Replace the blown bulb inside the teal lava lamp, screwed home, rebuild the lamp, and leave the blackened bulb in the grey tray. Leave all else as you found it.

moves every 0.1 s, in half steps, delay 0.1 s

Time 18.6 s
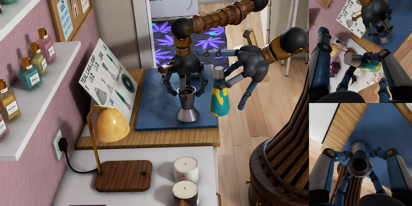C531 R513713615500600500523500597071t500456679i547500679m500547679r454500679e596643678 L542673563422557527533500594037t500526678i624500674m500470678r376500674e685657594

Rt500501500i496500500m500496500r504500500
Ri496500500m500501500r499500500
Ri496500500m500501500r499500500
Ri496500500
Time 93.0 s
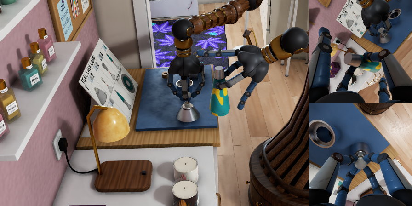C531 R513715614499600500467500405032t500474678i526500678m500526678r474500678e592643683 L542673563422557527533500594037t500526678i623500675m500470678r377500675e685657593

R503514500499602498500
R504516502500602500500
R502516503500602500500e516498481
R502518503500602500500
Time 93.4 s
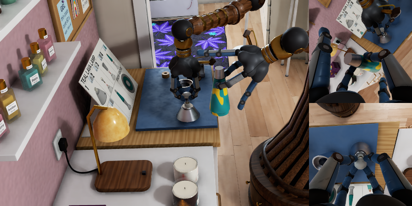C531 R513715614500600500411500455032t500474678i526500678m500526678r474499678e594643680 L542673563422557527533500594037t500526678i623500675m500470678r377500675e685657593

R501518502500602500500
R502516503500602500500
R502516503498602501500
R502516503498602501500
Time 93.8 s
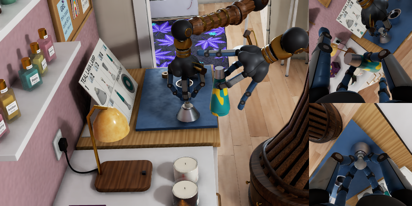C531 R513715614500600500405500531032t500474678i526500678m499526678r474499678e596642676 L542673563422557527533500594037t500526678i623500675m500470678r377500675e685657593

R502516503501602502500
R502516503501602502500
R502516503500602500500
R502516503500600500500
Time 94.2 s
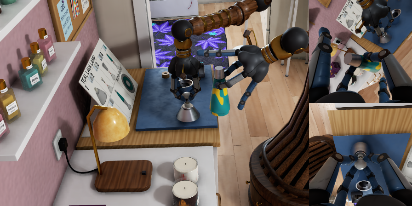C531 R513715614500600500445500584032t500475678i525501678m499526678r474499678e598642674 L542673563422557527533500594037t500526678i623500675m500470678r377500675e685657593

R502516503501588502500
R502516503501574502500
R502516503500560500500
R502516503500552500500
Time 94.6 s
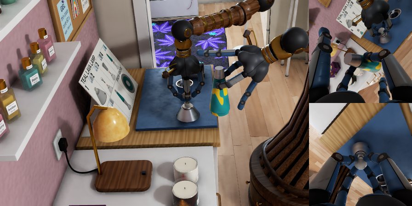C531 R513715614500600500508500600032t500475678i526498678m503527678r475503678e600641671 L542673563422557527533500594037t500526678i623500675m500470678r377500675e685657593

R501516504501544502500
R501516504501536502500
R501514504500528500500
R501514504500522500500
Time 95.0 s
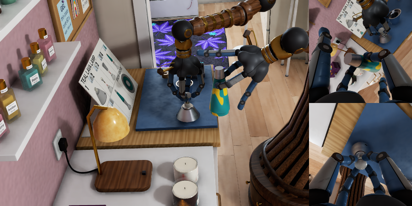C531 R513715614500600500532500595031t500475678i526493677m507526677r475507677e601641670 L542673563422557527533500594037t500526678i623500675m500470678r377500675e685657593

R502514506498514501500
R502514506
hold
hold
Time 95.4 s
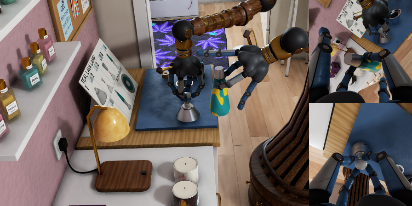C531 R513715614500600500538500593031t500475678i526492677m509526677r476509677e602641670 L542673563422557527533500594037t500526678i623500675m500470678r377500675e685657593

R501512504t500508496i489504495m496489495r511496495
R501508504t500501500i499500500m500499500r501500500
R502504506t500499500i501500500m500501500r499500500
R502500506t500498500i501500500m499501500r498499500
R502496506t500498500i502501500m499502500r498499500
R502488506500502500500t500498500i503501500m499502500r498499500
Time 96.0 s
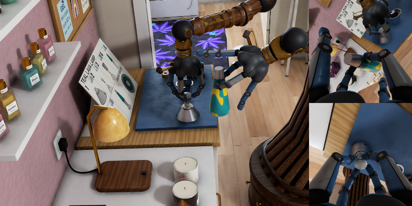C531 R513715614500600500539500592036t500473679i527492678m509528677r473509677e602642670 L541673563422557527533500594037t500526678i623500675m500470678r377500675e685657593

R502480503t500490500i509503501m496509501r491496501
R502474503t500483499i515505501m494515501r485494501
R504462505t500481499i519506501m494519501r481493501
R503454510500496500500t500483500i520504501m495520501r480495501
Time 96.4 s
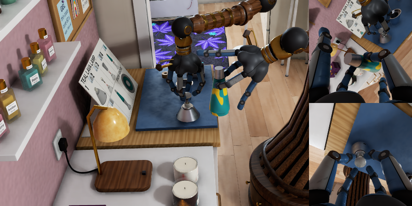C531 R513711614500600500539500592060t500459678i538496678m504539678r463504678e603642670 L542673563422557527533500594037t500526678i623500675m500470678r377500675e685657593

R501464529500486500500t500484500i519502500m497520500r481497500
R502480553502478499500t500487500i514501500m498515500r485499500
R502494570500472497500t500492500m499508500
R501500576499468498500i504501500
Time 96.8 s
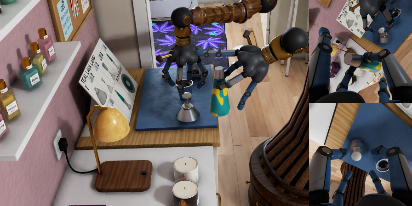C531 R513704620499600500531500595098t500441678i558499679m500559679r443500679e604644673 L541673563422557527533500594037t500526678i623500675m500470678r377500675e685657593

R502502580500466500500
R504502579502466499500
R502504578502468499500
R502504573500468500500
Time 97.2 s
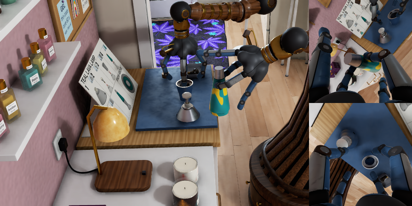C531 R513705637500600500505500600104t500438678i561500679m500561679r439500679e606649683 L541673563422557527533500594037t500526678i623500675m500470678r377500675e685657593

R501516559500468500500
R501528539502468499500
R501528519502476499500
R502524506500484500500
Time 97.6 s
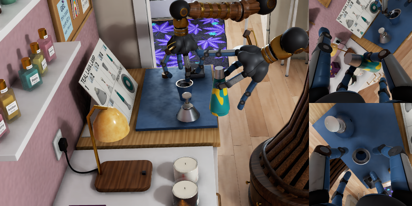C531 R513708649500600500480500598104t500438678i561500679m500561679r439500679e608652691 L542673563422557527533500594037t500526678i623500675m500470678r377500675e685657593

R503514500
R502502503500498500500
R502498503
hold
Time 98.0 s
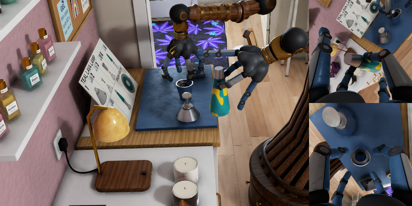C531 R513712650500600500473500596104t500438678i561500679m500561679r439500679e608653692 L542673563422557527533500594037t500526678i623500675m500470678r377500675e685657593

hold
hold
R500512500t500504500i495500500m500495500r505500500
R500526500
R501536502t500504500i495500500m500495500
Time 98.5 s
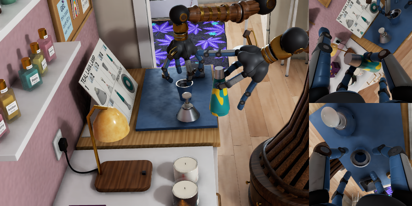C531 R513714650501600500473500596100t500440679i560500679m500559679r441500679e608653692 L542673563422557527533500594037t500526678i623500675m500470678r377500675e685657593

R501538502t500504500i495500500m500495500r505500500
R501536502t500504500i495500500m500495500
R501532502t500504500i495500500m500495500r504500500
R502522503t500504500i495500500m500495500r504500500
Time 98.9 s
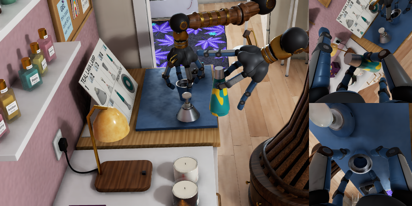C531 R513722649501600500473500596089t500445679i554500679m500553679r446500679e608653692 L541673563422557527533500594037t500526678i623500675m500470678r377500675e685657593

R502512503t500504500i495500500m500495500r504500500
Rt500504500i495500500m500495500r504500500
Rt500504500i495500500m500495500r504500500
Rt500504500i495500500m500495500r504500500
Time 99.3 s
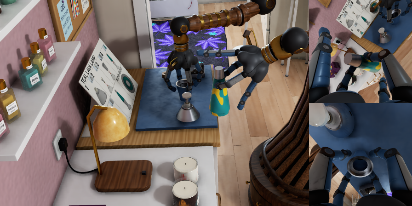C531 R513725650501600500473500596077t500451678i547500679m500547679r451500679e608653692 L541673563422557527533500594037t500526678i623500675m500470678r377500675e685657593

Rt500504500i495500500m500495500r504500500
Rt500504500i495500500m500495500r504500500
Rt500504500i495500500m500495500r504500500
Rt500499500i499500500m500499500r500499500
Rt500503499i494500498m500493498r506500498
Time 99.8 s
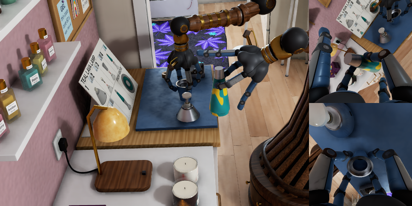C531 R513725650500600500473500596069t500454679i543500679m500543679r455500679e608653692 L541673563422557527533500594037t500526678i623500675m500470678r377500675e685657593

Rt500507497i488500495m500488495r511500496
Rt500511497i484500494m500484494r515500495
Rt500510497
Rm500486495
Ri486500495
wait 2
R502488503498498501500
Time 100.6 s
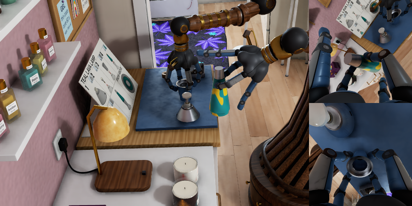C531 R513725650500600500473500596066t500456678i542500678m500541678r456500678e608653692 L541673563422557527533500594037t500526678i623500675m500470678r377500675e685657593

R502474503
R503454500500496500500e500498490
R503434500500494500500e497496485
R502424499500494500500
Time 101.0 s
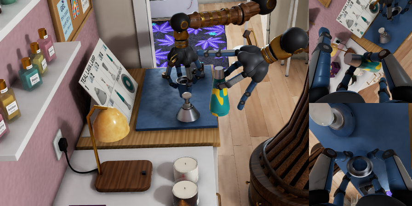C531 R513717649500600499470500595066t500456678i542500678m500541678r456500678e609653692 L541673563422557527533500594037t500526678i623500675m500470678r377500675e685657593

R501422494502494499500 Lm503534480
R501426477502494499500
R500434460500494500500
R502444442500492500500
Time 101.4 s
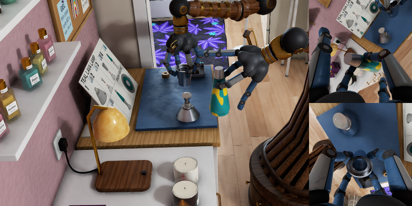C531 R513701646499600500466500594066t500456678i541500678m500541678r456500678e606651687 L541673563422557527533500594037t500526678i623500675m501470678r377500675e685657593

R502454429502492499500
R500468426502494499500
R501482430500494500500
R503494436500492500500
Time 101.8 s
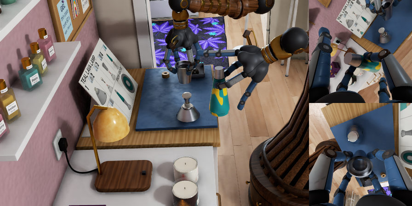C531 R513693632500600500461500592066t500456678i541500678m500541678r456500678e603647680 L541673563422557527533500594037t500526678i623500675m501470678r377500675e685657593

R503500443498492501500
R502502452498494501500
R502504462497496500500
R503502473
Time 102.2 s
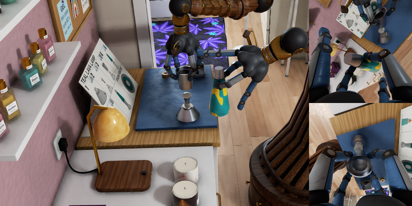C531 R513693619500600501456499590066t500456678i541500678m500541678r456500678e600642673 L541673563422557527533500594037t500526678i623500675m501470678r377500675e685657593

R501500484498498501500
R501498494
Lm501534480
hold
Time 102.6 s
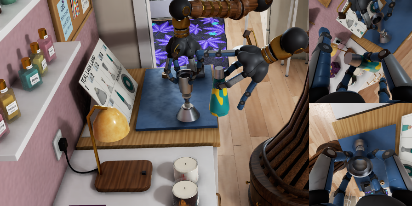C531 R513694614500600500455500589066t500456678i541500678m500541678r456500678e599641671 L541673563422557527533500594037t500526678i623500675m501470678r377500675e685657593

hold
hold
R504512502
R504528502
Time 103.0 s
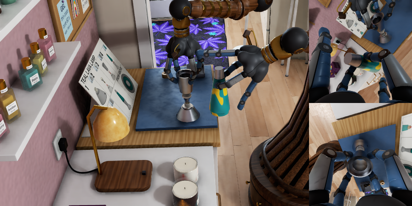C531 R513694614500600500455500589066t500456678i541500678m500541678r456500678e599641671 L542673563422557527533500594037t500526678i623500675m500470678r377500675e685657593

R502540503
R502546503
R501550502
R501548502
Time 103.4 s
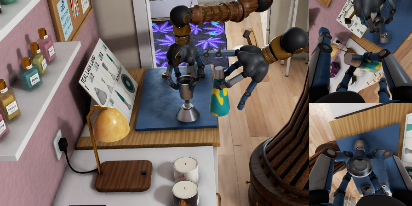C531 R513704614500600500455500589066t500456678i541500678m500541678r456500678e599642673 L541673563422557527533500594037t500526678i623500675m500470678r377500675e685657593

R502536503
R504526502
R504518502
R502512503
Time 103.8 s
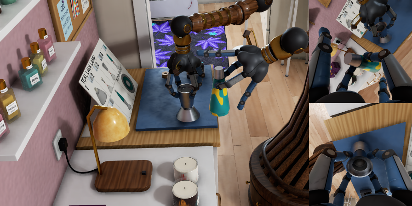C531 R513712614500600500455500589066t500456678i541500678m500541678r456500678e599642673 L541673563422557527533500594037t500526678i623500675m500470678r377500675e685657593

R501506502
R501504502
hold
hold
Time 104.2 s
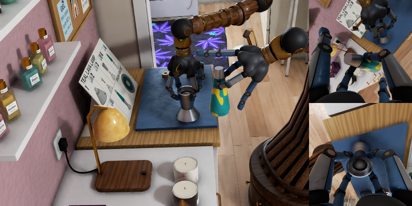C531 R513714614500600500455500589066t500456678i541500678m500541678r456500678e599642673 L542673563422557527533500594037t500526678i623500675m500470678r377500675e685657593

R504504502t500507498i490500497m500490497r511500497
Rt500502499i497500499m500496499r504500499
Rt500499500i501500500m500501500r499500500
Rt500499500i501500500m500501500r499500500
R502498503t500498500i502500500m500502500r498500500
R502490503t500497500i502500500m500502500r498500500
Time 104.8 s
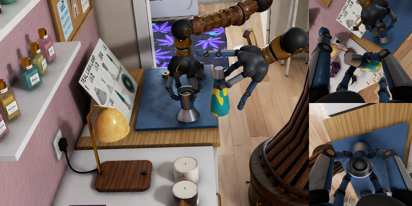C531 R513714614500600500455500589069t500454678i543500679m500543679r455501678e599642673 L541673563422557527533500594037t500526678i623500675m500470678r377500675e685657593

R502482503t500494500i507500500m500507500r494500500
R502474503t500489500i513500500m500513500r489499500
R502458503t500492500r491499500
R502444503 L501496504
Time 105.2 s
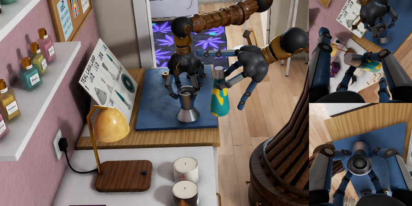C531 R513711614500600500455500589082t500448678i550500679m500549679r449501678e600642673 L542673563422557527533500594037t500526678i623500675m500470678r377500675e685657593

R501442512500496503500 L497496512
R499450523496492505500 L492496523
R498468544491488512500 L486494538
R495482564487482517500 L479494553
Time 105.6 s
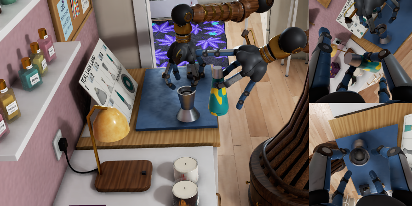C531 R513700616497600498452500588094t500443678i557500679m500557679r443500678e601644675 L540673565422557527533500594037t500526678i623500675m500470678r377500675e685657593

R494494576487478519500 L471494566
R492496580487476522500 L467494574
R492496580488476524500 L464492576
R494496579488478524500 L462494577
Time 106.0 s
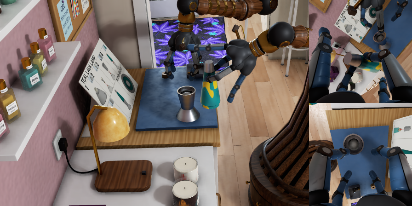C531 R510697631484598487439501579094t500443678i557500679m500557679r443500678e610653690 L534673578422557527533500594037t500526678i623500675m500470678r377500675e684657594

R494498579489478525500 L462494577
R492498580489478525500 L464494576
R492498580490478527500 L467494574
R492498578491478529500 L469496570
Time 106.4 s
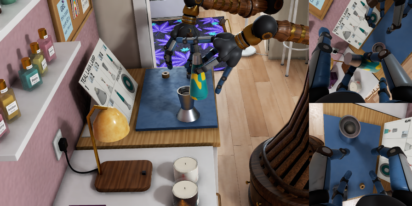C531 R508696647469592475426494568094t500443678i557500679m500557679r443500678e621659707 L525673595422557527533500594037t500526678i623500675m500470678r377500675e679659595

R494498579493480528500 L475496558
R492498578493480528500 L482498546
R494498576492480530500 L484500536
R494498576492482530500 L485500533
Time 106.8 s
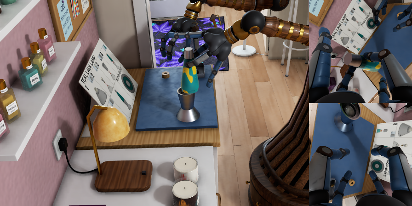C531 R505695666455581462418480554094t500443678i557500679m500557679r443500678e636661725 L518673608422557527533500594037t500526678i623500675m500470678r377500675e673660596

R495496571494484529500e544496550 L490498527
R495498564497486527500e535496544 L493498520
R497498550498490521500 L495498514
R498500538497492517500 L499498508
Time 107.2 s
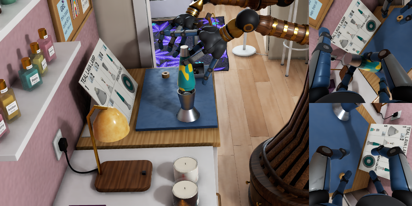C531 R503695680445569454418464545094t500443678i557500679m500557679r443500678e644661734 L515674614422557527533500594037t500526678i623500675m500470678r377500675e670660597

R499498526498494511500
R501498514498498507500
R499498506
hold
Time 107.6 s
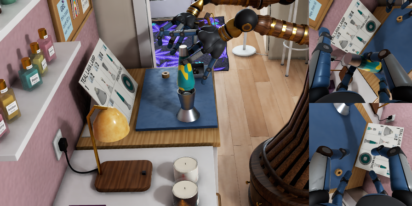C531 R502694685441564451419459543094t500443678i557500679m500557679r443500678e646660736 L514674615422557527533500594037t500526678i623500675m500470678r377500675e670660597

R503498500501500502500
hold
hold
hold
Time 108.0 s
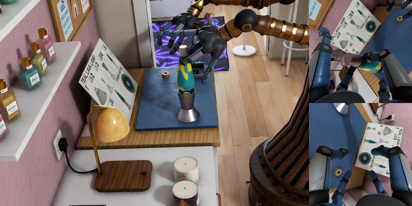C531 R502694685441564451420458542094t500443678i557500679m500557679r443500678e646660736 L514674615422557527533500594037t500526678i623500675m500470678r377500675e670660597

hold
hold
R503500498 L503496498
hold
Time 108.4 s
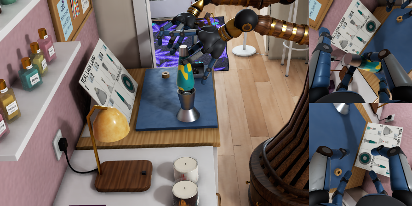C531 R502694685441564451420458543094t500443678i557500679m500557679r443500678e646660736 L514674615422557527533500594037t500526678i623500675m500470678r377500675e670660597

R502498499
hold
hold
L502502499
L502508499
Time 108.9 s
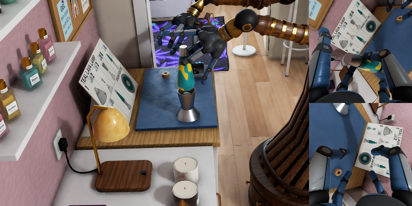C531 R502694685441564451420458543094t500443678i557500679m500557679r443500678e646660736 L514674614422557527533500594037t500526678i623500675m500470678r377500675e670660597

L503512498
L504514499
L504514499
L503514500
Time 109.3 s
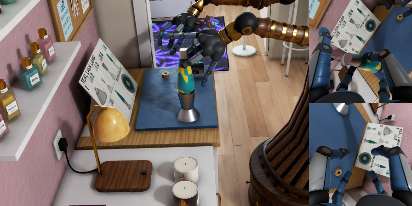C531 R502694685441564451420458543094t500443678i557500679m500557679r443500678e646660736 L514677614422557527533500594037t500526678i623500675m500470678r377500675e671660597

L503510500
L503508500
L504504499
L504500499
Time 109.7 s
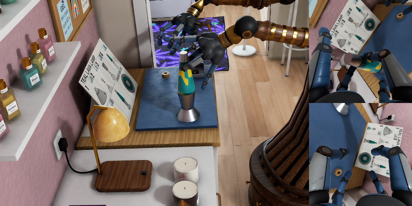C531 R502694685441564451420458543094t500443678i557500679m500557679r443500678e646660736 L514680614422557527533500594037t500526678i623500675m500470678r377500675e672660597

L503498500
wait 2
L503502500t500483491i505500497m501526486r495500497
Lt500494497i502500499m500510496r498500499
Lt500501500i501500500m499500500r499500500
